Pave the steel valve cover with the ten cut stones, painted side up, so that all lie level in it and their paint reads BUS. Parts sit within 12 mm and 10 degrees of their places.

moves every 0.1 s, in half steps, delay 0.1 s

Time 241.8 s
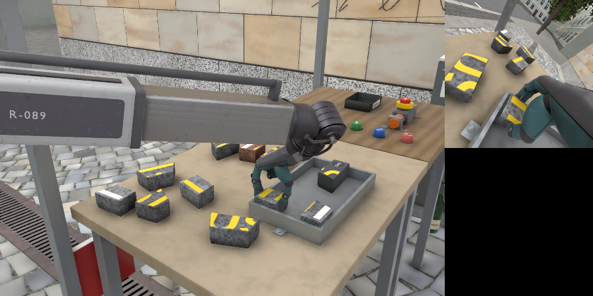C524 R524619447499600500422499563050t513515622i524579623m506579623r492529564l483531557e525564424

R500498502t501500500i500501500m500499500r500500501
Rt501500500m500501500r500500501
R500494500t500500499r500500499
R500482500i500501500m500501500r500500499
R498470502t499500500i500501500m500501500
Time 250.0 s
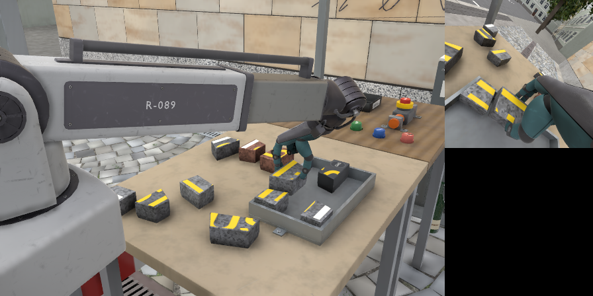C524 R538612463500600500422500563050t516514622i524579623m507579623r492529564l483531556e541558435

R496524501t504534489
R494520501
R494516499
R496510499
R498504500t502533490
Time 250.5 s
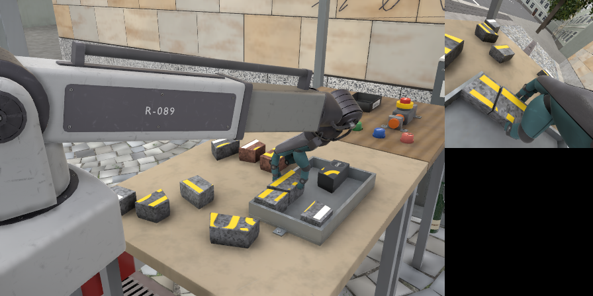C524 R537618462500600500422500563050t517514622i524579623m507579623r492529564l483531556e540563435

R498500502
hold
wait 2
R500498500t501517497i499491499m499491498
Rt499500500i499500500m500501500r500501500
Rt500499500i500501500r500501500
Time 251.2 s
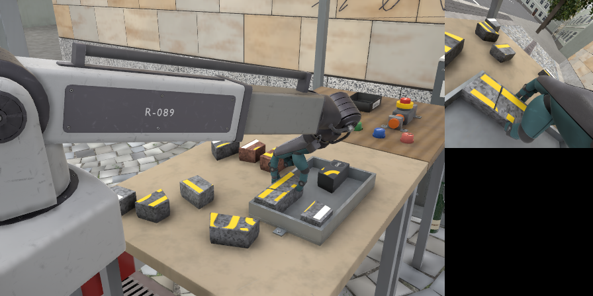C524 R536619462500600501422500563051t516513623i524580623m507579623r492529564l483531556e540563435

R500494500r500500499
R502482500t501500500i500501500m500501500r500499500
R500472500i500501500
R492462500500496500500t500496500i500505500m500505500l500500501
R480458500500490500500t499493500i500509500m500507500r500500503l499501504
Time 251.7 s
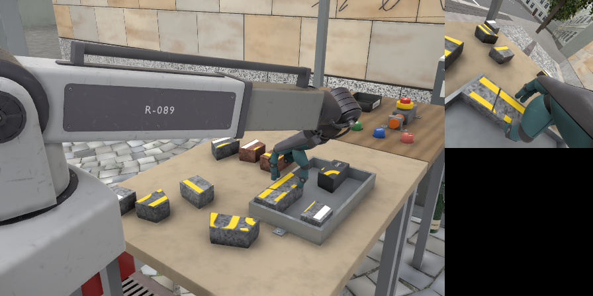C524 R536614462500600500422500563055t517512623i524582623m507582623r492529565l483531557e539558435

R453470499500480500500t499494499m500507500r499502509l500500505
R427490498500468500500l500500509
R401498497500454500500t499500500i499500500r499502508l500501507
R382500498500444502500r500501505l500501506
R372500496498442502500i500499500l500501502
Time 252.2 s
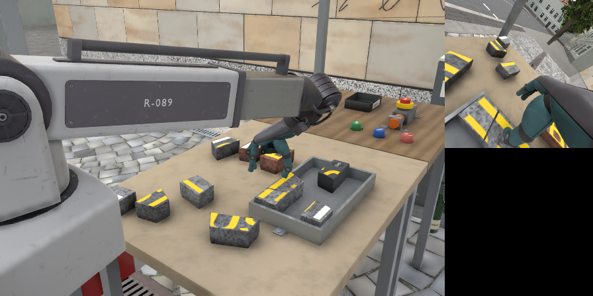C524 R518609462501600501408501538069t515505622i524590623m507589623r491531575l482532566e523555440

R372502496498442502500l500500504
R371500495500440502500r500500501
R371500495500440502500
R372500496500442502500
R371502495500440502500
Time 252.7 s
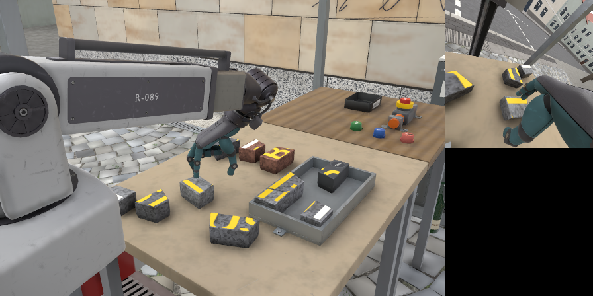C524 R484609460501600500401501485068t515506622i524589623m507590623r491531578l482532570e492554450

R372500496500440502500
R372500496500442502500
R370500497500440502500
R374502496500442502500
R389502497500448502500
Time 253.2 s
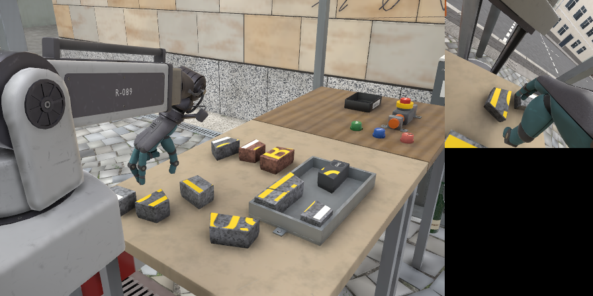C524 R449609459501600501424501436068t515506622i524589623m507590623r491531578l482532570e456554457

R407504496500458502500
R435506500500470502500
R463506501500482502500
R484502501500492502500
hold
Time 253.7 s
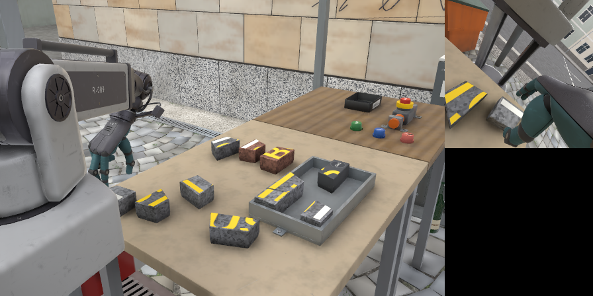C524 R430610458501600501446501416068t515506622i524589623m507590623r491531578l482532570e439555459

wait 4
R504500501
hold
R504500501
hold
hold
R502518498500496500500
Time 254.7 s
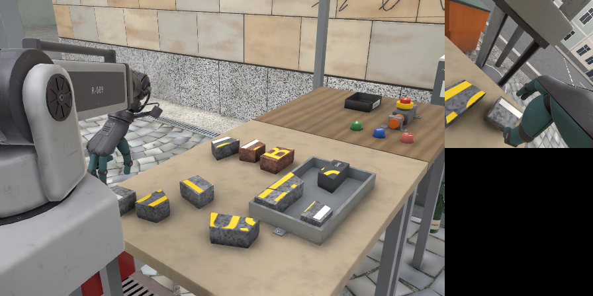C524 R430610458500600501446501416068t515506622i524589623m507590623r491531578l482532570e439555459

R503538496500492500500
R503546496
R502540498t500501500i500497501m499498500
R502528498500498500500t500505500i500493501m499495500
R502518500t500508500i500490500m500492500
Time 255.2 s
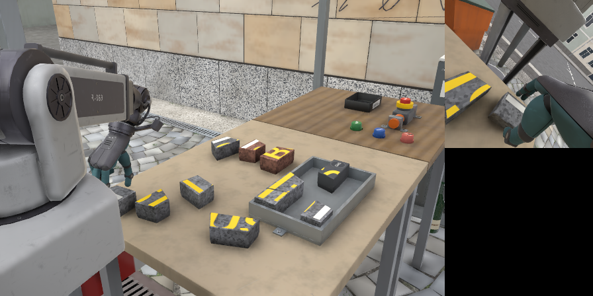C524 R430620458501600500449501414064t515507622i524586623m506587623r491531578l482532570e438563460

R504508501t500511500i500491500m500490500
Ri500501500m500489500
Rt500495500i500507500m500489500
R502500500t501507499i499496500m500495499r500500498l501500499
Rt502522495i499487499m500489496r500499496l501499497
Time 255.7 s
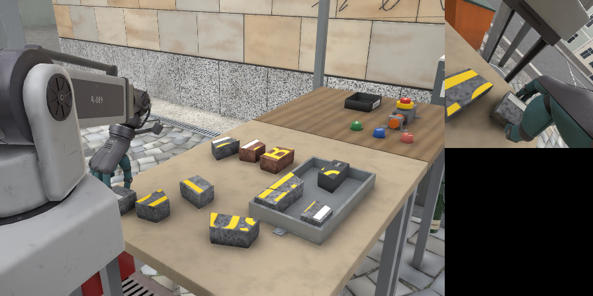C524 R430621458501600501450501414056t515511623i524584623m506578624r491531578l482532570e438563460

Rt503534491i499482499m499486495l502499496
R502496500i499487499r500499496l502499496
R504480499500504502500t502533491i499484498m499481495r500499496l502500496
R510462500500508502500i499483498m500481495r500499496l501499496
R528438503500524500500r500499496l501499496
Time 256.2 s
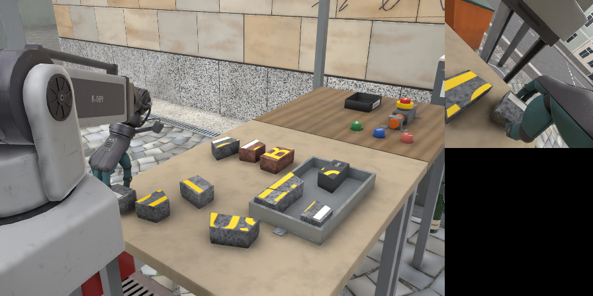C524 R431618458500600500447500415050t515514623i524580623m506579623r492530573l484531563e440561459

R550424506500542500500t502533490r500499496l500500497
R574434508500564500500r500499496l500500498
R592456510500582500500r500499496l500500498
R604478512500592500500r500499496l500501498
R608490513500596500500
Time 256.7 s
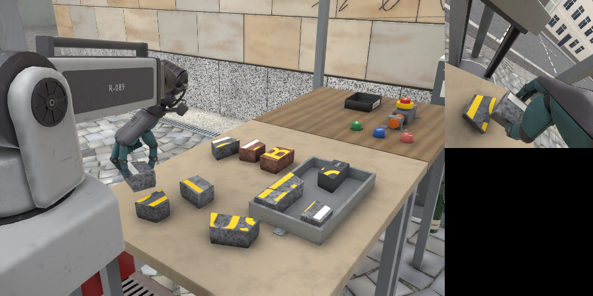C524 R450604460500600500408500461050t515514622i524580623m507579623r492528568l483530558e465550451

R610498511500598500500r500500497l500501499
R610500511500598500500
R610500511500598498500
R608498513500596498500r500501498
R611498513500598498500
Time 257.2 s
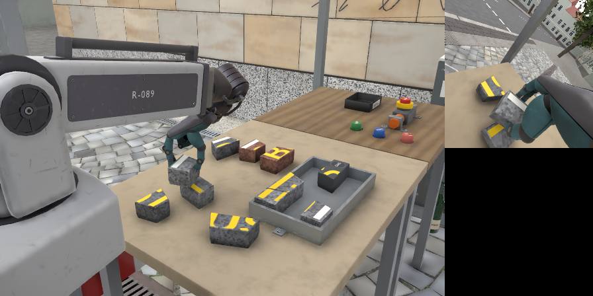C524 R479604463499600500412500548050t515514622i524579623m507579623r492528565l483531557e490550434

R613498516500598498500
R613500518500596498500
R615500518500598498500
R609500515500598498500
R606498512501598496500
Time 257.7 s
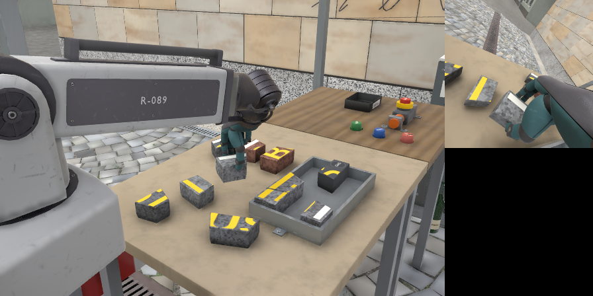C524 R509604467498600500483500599050t515514622i524579623m507579623r492529565l483531557e499550424

R600498509501598496500
R600498507501600496500
R604498510500598498500
R605496514498596498500
R607496517499598496500
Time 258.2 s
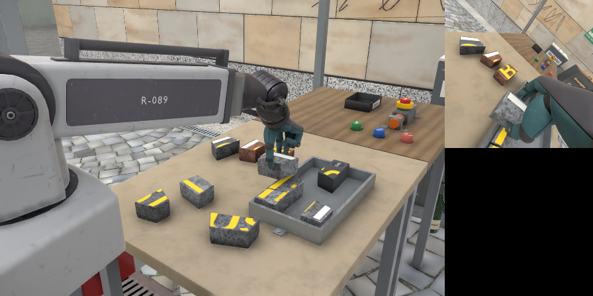C524 R536604468498600500567501574050t515514622i524579623m507579623r492529565l483531557e503550429

R607496517499598496500
R607498517499598496500
R609498517498598498500
R609496517498598498500
R607496517496596497500
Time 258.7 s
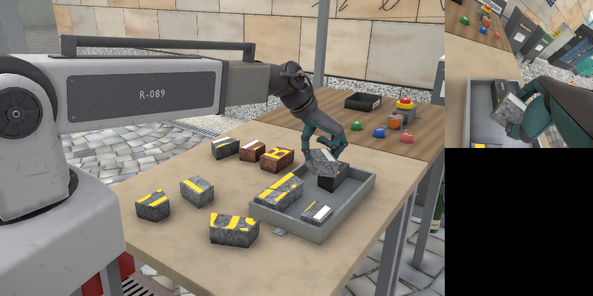C524 R564604472498600502600502493050t515514622i524579623m507579623r492529565l483531557e520550452

R595500514496586497500
R581502514496574497500
R555504511498552498500
R533504508498530498500
R516502503498514500500
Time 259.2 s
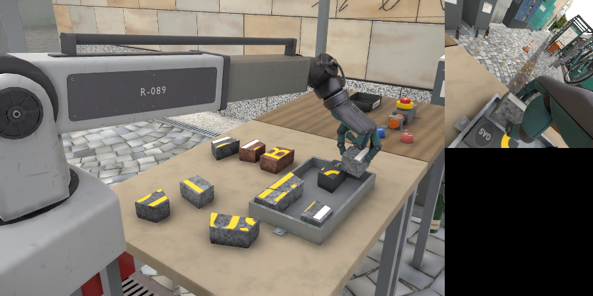C524 R583606474500600501580500439050t515514622i524579623m507579623r492529565l483531557e540552470

hold
hold
hold
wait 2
R498496502
hold
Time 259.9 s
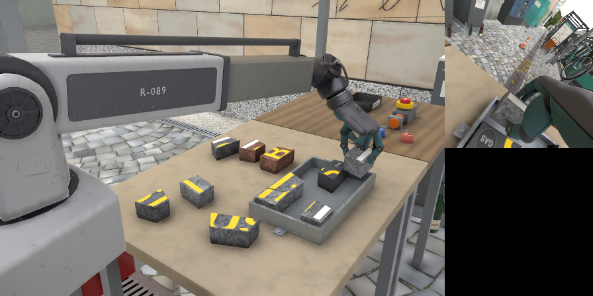C524 R583606474500600500579500438050t515514622i524579623m507579623r492529565l483531557e541553471

R498496500
Rt504533490r500500498
hold
hold
R500500502500498500500
R497506504
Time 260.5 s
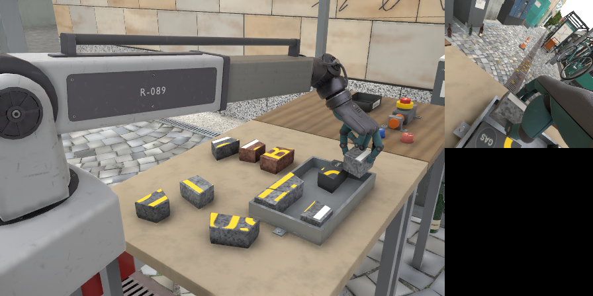C524 R583606474500600500579500438050t516514622i524580623m507579623r492529564l483531557e541553471

R497508504500498500500
R497508504500498500500
R500508502
R500508500
R500508500
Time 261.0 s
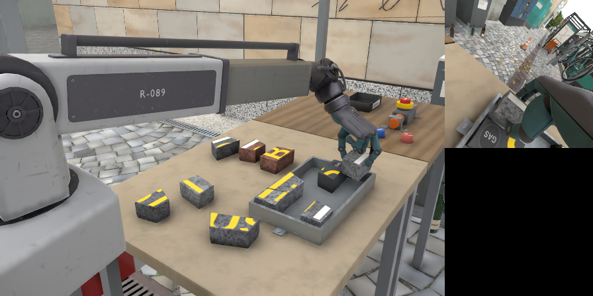C524 R583609475500600500580500440050t516514622i524580623m507579623r492529564l483531557e540555472

R500508500
R500508500
R500508500
R500508500
R502508500t501533490
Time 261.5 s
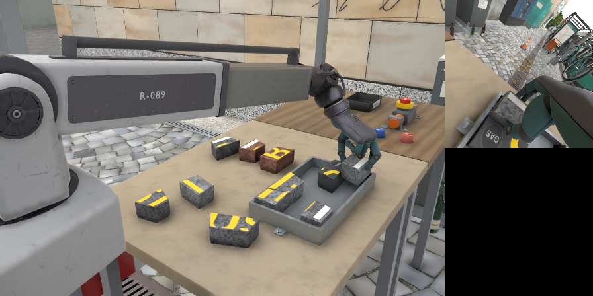C524 R583612475500600500580500440050t516514622i524580623m507579623r492529564l483531557e540558472

R502508498
R502508498
R502508498
R502508500
R502506500
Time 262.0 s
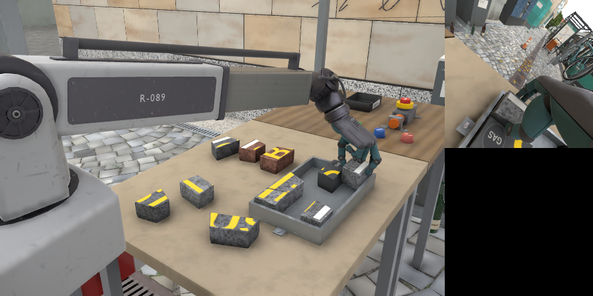C524 R583615475500600500580500439050t515514622i524580623m507579623r492529564l483531557e541561472

R500502500
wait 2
Rt503531491i498484498m499482495
R500504500t501515497i499492499m500491498r500500499
R500502500t499500500i501500500m501500500r499500500
Rt500499500i501500500m500501500r499500500
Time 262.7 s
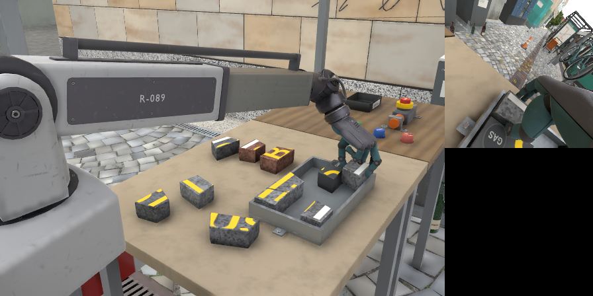C524 R583615475500600501580501439051t515514622i524581623m507580623r492529564l483531557e541561471

R502498500t499500500i500499500m500499500r500500499
R500488502t499500500i499499500m499499500r500500499
R500478502500498498500t500498500i499502500m500502500r500500503l500500502
R493474507500492500500t500495500i500507500m500506500r500500505l500500505
R481476515500480500500t500494500i500508500m500507500r500502509l500500507
